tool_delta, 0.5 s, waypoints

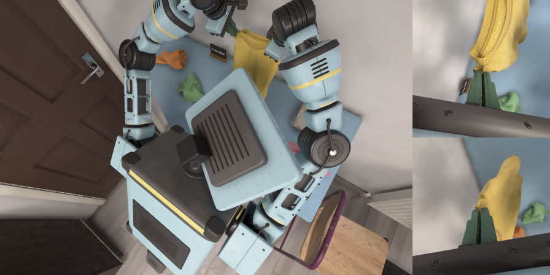R 182 495 504, 11 87 48, -60 44 -66, 3. L 44 492 600, 42 87 27, -44 45 -77, 2. Base. Camera 1746, -10 92 38, 99 10 0

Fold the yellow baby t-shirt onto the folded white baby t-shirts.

R500500500500500500501 L500501500500500500501 B500500500
